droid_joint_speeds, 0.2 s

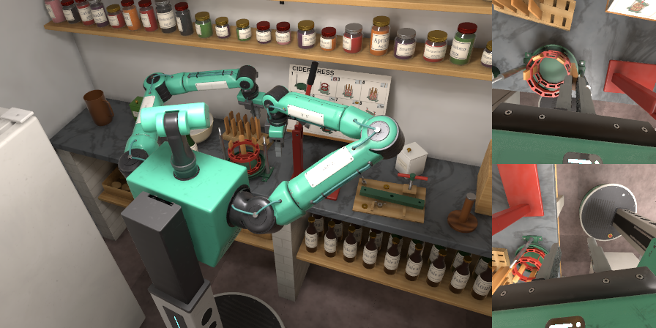R joints 132 43 -102 128 -55 86 -27, 380 -145 360, -1 0 -100, -95 -31 1, 42. L joints 102 28 -87 100 91 -94 76, 598 81 295, 19 1 -98, 8 -100 0, 8. Torso joints 700. Base. Camera -611 -712 1341, 60 44 -67, 50 -86 -11

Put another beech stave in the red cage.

[0.00, 0.00, 0.00, -0.01, 0.00, 0.00, -0.01, 0.62, -0.02, 0.06, 0.00, 0.41, 0.04, -0.01, 0.55, 1.00, 0.000, 0.000, 0.000, 0.00]
